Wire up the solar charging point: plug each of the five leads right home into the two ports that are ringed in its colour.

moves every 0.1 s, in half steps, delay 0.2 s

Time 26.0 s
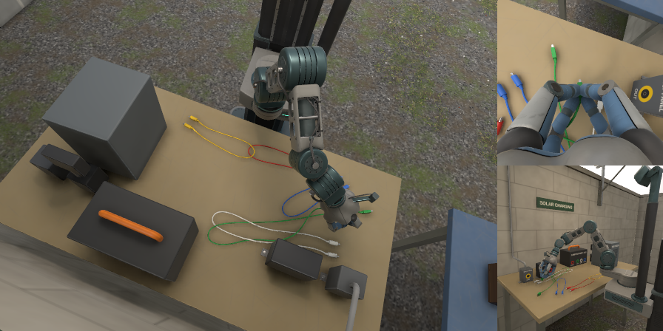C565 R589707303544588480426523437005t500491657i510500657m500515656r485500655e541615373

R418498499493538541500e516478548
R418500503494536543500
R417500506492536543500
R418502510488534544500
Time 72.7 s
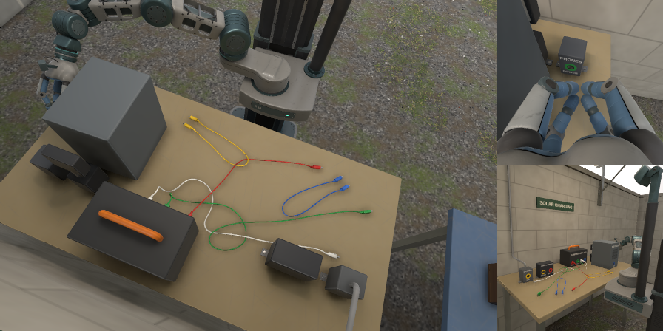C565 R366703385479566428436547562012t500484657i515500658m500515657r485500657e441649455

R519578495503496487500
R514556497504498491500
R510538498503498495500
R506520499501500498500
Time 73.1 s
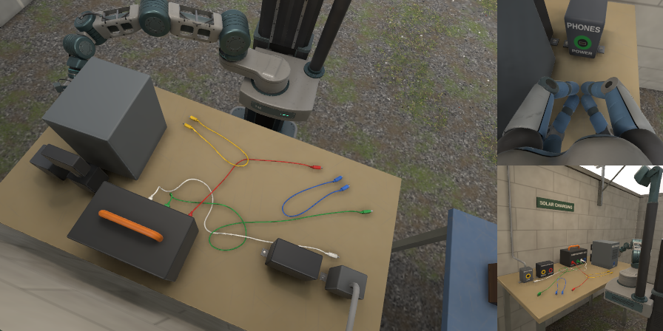C565 R369718384486569429439550561012t500484657i515500658m500515657r485500657e438656453

hold
hold
hold
R510500498
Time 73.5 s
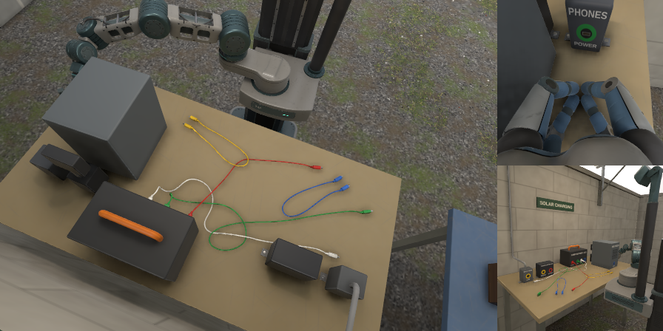C565 R370721384487570430440551561012t500484657i515500658m500515657r485500657e438657452

R520500497
R522498497e516486508
R521498495
R519500495
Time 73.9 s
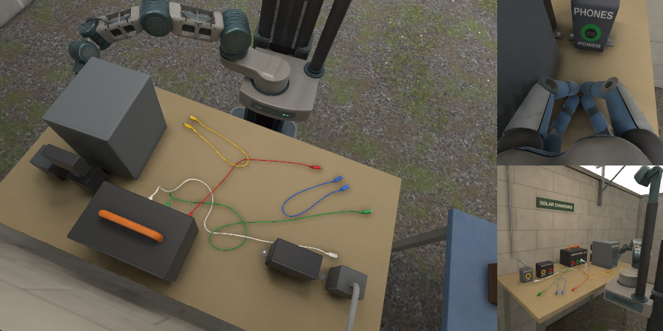C565 R373721383487570430440551562012t500484657i515500658m500515657r485500657e440654454

R521500493
R523500492
R532500486
R545500481t500498501
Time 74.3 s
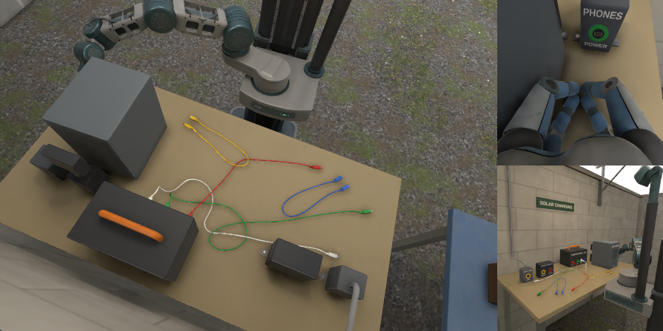C565 R376720383486570430441551562010t500486657i515500658m500515657r485500657e443651454

R558502476
R576502467501492504500t500493502e540472494
R590502457t500491503e547470491
R598502447t500489503
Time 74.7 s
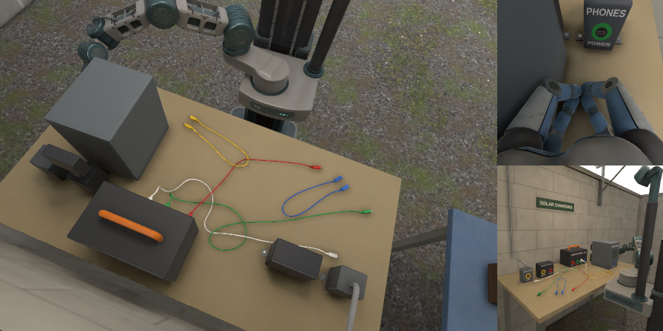C565 R381720383486570430445553564005t500492655i516500658m500515657r485500657e447647455

R601502442t500487504
R594500446503490512500t500486504
R584498455t500485504
R579500460t500485504
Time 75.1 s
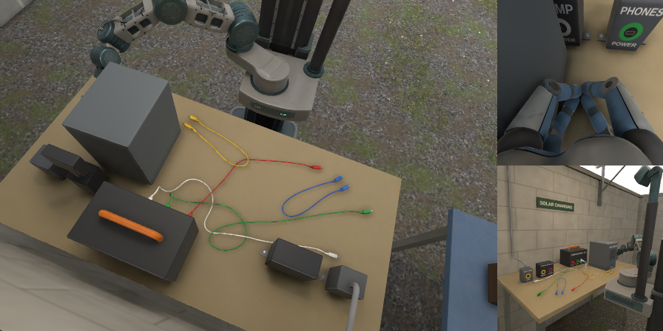C565 R393721377488570429443554562006t500490656i516500658m500515657r485500658e453642454

R574500459t500484504
R571500460t500484504
R557496465t500484504
R549498472
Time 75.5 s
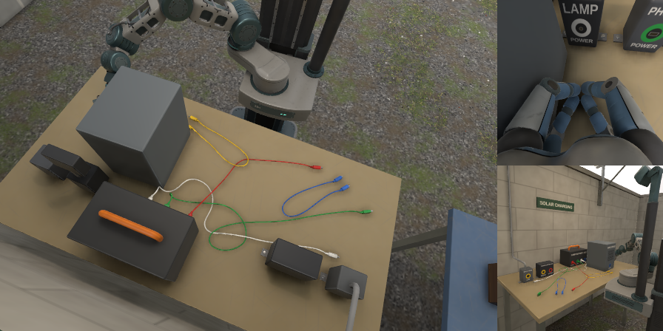C565 R401721374488569429443554562010t500486657i516500658m500515657r485500658e458639453

R543498473502494510500
hold
R534494477
hold
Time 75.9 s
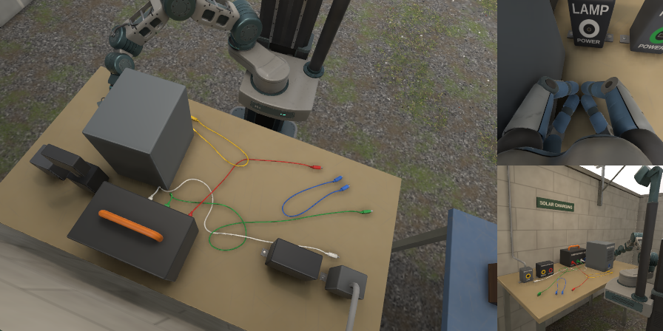C565 R404721373489570429443554562013t500483658i516500658m500515657r485500658e459638453

R526492481t500490503
Rt500491502
R521492485t500492502
Rt500493501
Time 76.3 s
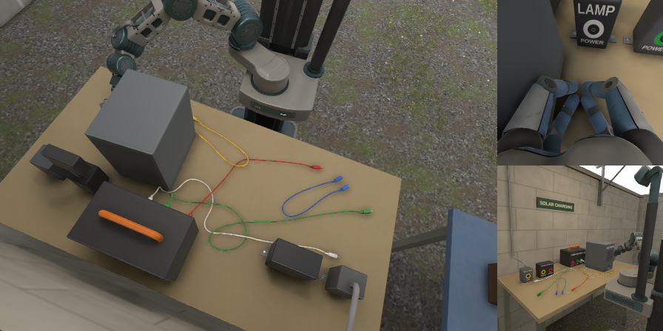C565 R405721373488570429441553562015t500481659i516500658m500515657r485500658e460637452

Rt500494501
Rt500495501
hold
Rt500496501
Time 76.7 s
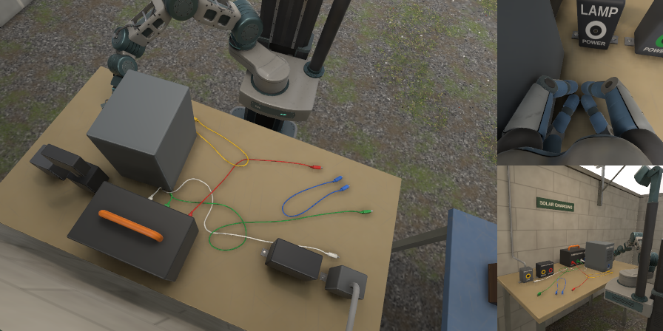C565 R405721372488570429441552561015t500481658i516500658m500515657r485500658e460637452

hold
R512494491t500497501
Rt500497501
Rt500498501
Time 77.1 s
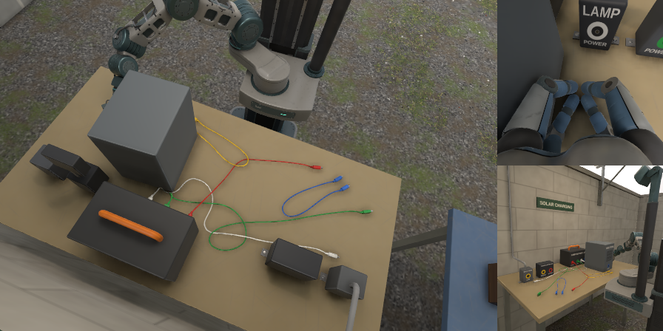C565 R406721372488570429440552561015t500482658i516500658m500515657r485500658e460637452

hold
Rt500499500
hold
Rt500499500
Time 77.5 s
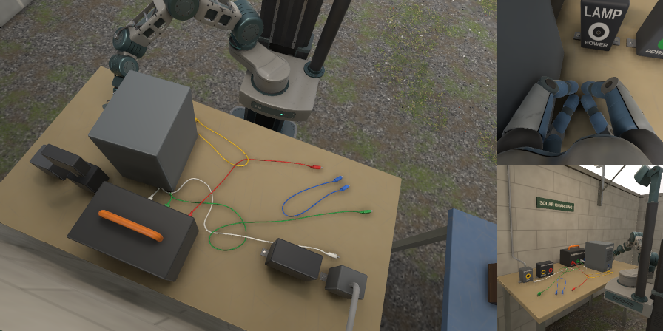C565 R406721371488570429440551561014t500482658i516500658m500515657r485500658e461637452

R513496493500500502500t500499500
R520496489
R533496484t500499500
R546498478e527490493
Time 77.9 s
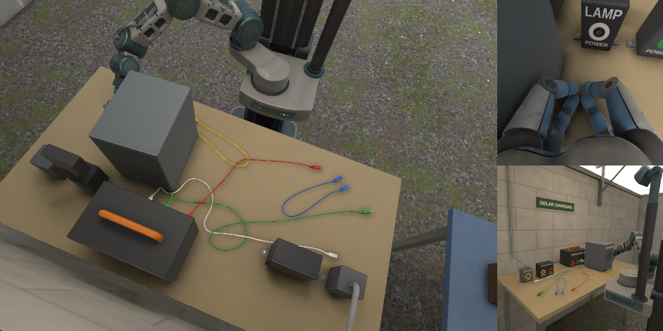C565 R407721371487570430440551562011t500485657i516500658m500515657r485500658e462636452

R563498472t500496501
R580498464t500494502
R593498453t500492503
R600500447t500489503
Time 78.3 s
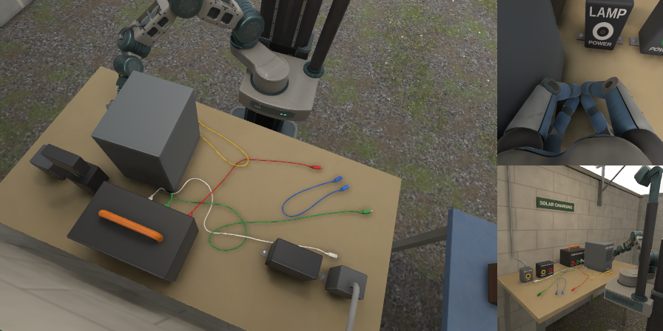C565 R411721371487569429443553562006t500491655i516500658m500515657r485500658e465634452

R600500445t500488504
R595498450t500487504
R590498455t500486504r499500500e552478477
R585498461t500486503
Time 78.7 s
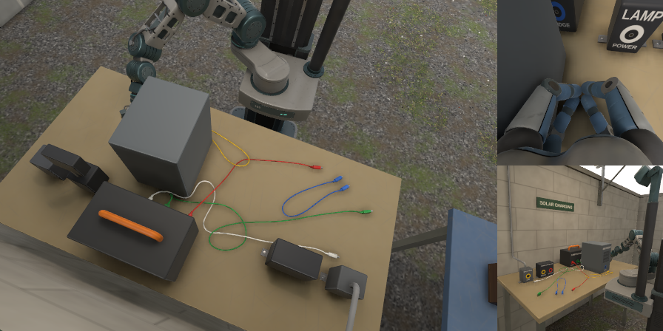C565 R424721365488569429443554561007t500489656i516500658m500515657r485500657e471631449

R577498463t500486503
R574496466t500486503
R566500467504496509500
R562500468t500487503
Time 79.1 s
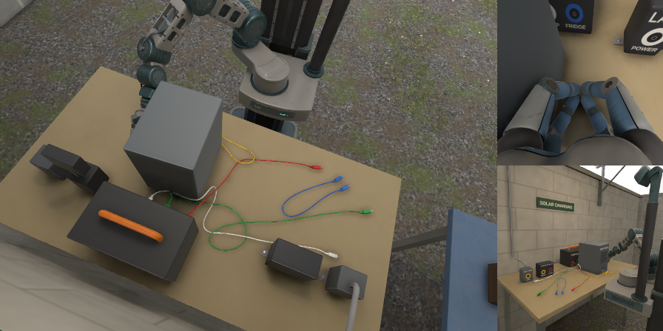C565 R431721362488569429443554562010t500486657i516500658m500515657r486500657e475629448

R553500473
Rt500488504r498500501
R533498482
R518496487t500489503r499500500
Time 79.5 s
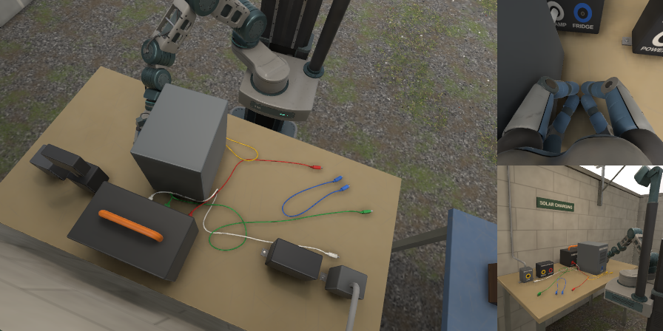C565 R435721360489570429443554562013t500484657i516500658m500515657r484500657e477628446

R501492494r501500500
R484492500t500493501
R477494506r501500500
R476498510t500503499
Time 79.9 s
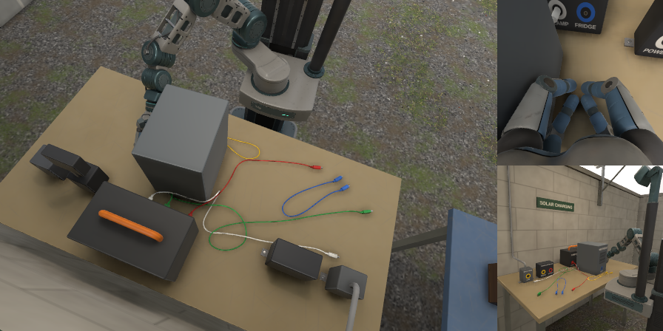C565 R434721360489570429440552560021t500475660i516500658m500515657r484500658e475628446

R482500509t500508498
Rt500509498
Rt500507498
hold
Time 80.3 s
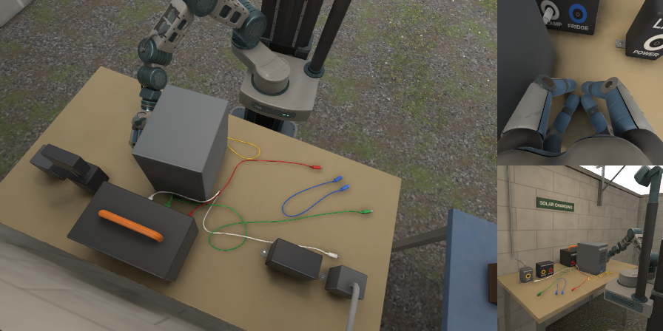C565 R430721361488570430439551561015t500481658i516500658m500515657r485500658e474629447

hold
hold
R498474499501498498500t500492500i508500500m500509500r491500500
R492444502503494495500t500480500i520500500m500521500r480500500e509484518
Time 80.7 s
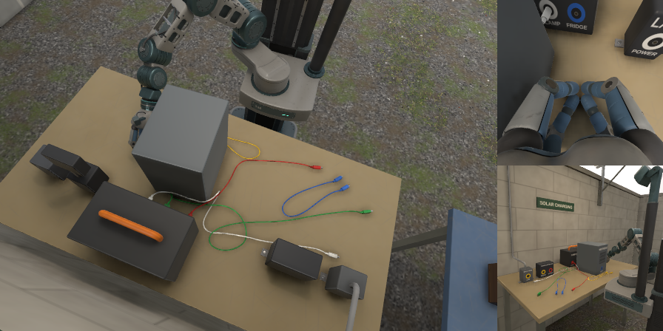C565 R430721362487570430439551561012t500484657i516500658m500515657r485500658e474629447

R485416506504490493500t500477500i523500500m500523500r477500500
R483400506504488493500t500484500
R483390504504490493500
R489386505506490492500
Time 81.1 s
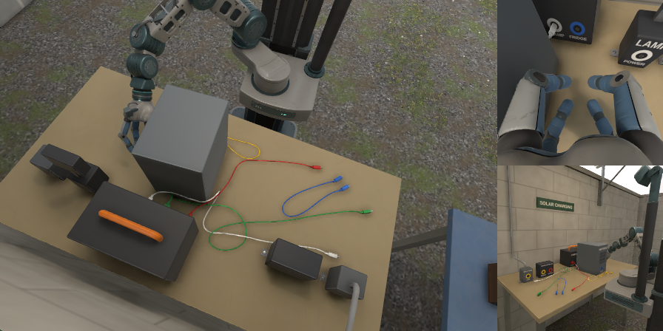C565 R427704363494572431438552559055t500462657i536500658m500536658r464500658e475624451

R493382506506490492500
R497384505506492492500e487488499
R507386502507496494500e490488492
R517386502507498494500e492484485
